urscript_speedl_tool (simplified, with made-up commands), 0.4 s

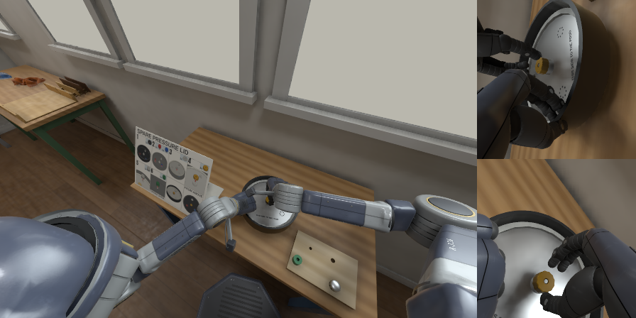R 130 588 320, 0 100 0, 10 0 99, 35, tips 15 21 124, 24 70 125, 6 73 125, -10 43 56, -22 41 51. L 17 614 285, -12 91 40, -96 0 -29, 0, tips 15 -41 124, 24 -54 125, 6 -53 126, -10 -43 56, -22 -42 51. Base. Camera 1557, 0 74 67, 100 0 0

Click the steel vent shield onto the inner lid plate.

right: speedl(in_tool([-0.062, -0.066, -0.139, -0.01, 0.00, -0.69]), a=5)
right: rq_move(132)
right: set_thumb([0.002, 0.004, 0.002])
right: set_index([0.000, -0.002, 0.002])
right: set_middle([0.000, -0.003, 0.000])
right: set_ring([-0.002, 0.000, 0.013])
right: set_little([-0.002, 0.001, 0.006])
left: speedl(in_tool([0.000, 0.000, 0.000, 0.00, 0.00, 0.00]), a=5)
left: rq_move(255)
left: set_thumb([0.000, 0.000, 0.000])
left: set_index([0.000, 0.000, 0.000])
left: set_middle([0.000, 0.000, 0.000])
left: set_ring([0.000, 0.000, 0.000])
left: set_little([0.000, 0.000, 0.000])
set_base([0.000, 0.000, 0.000])
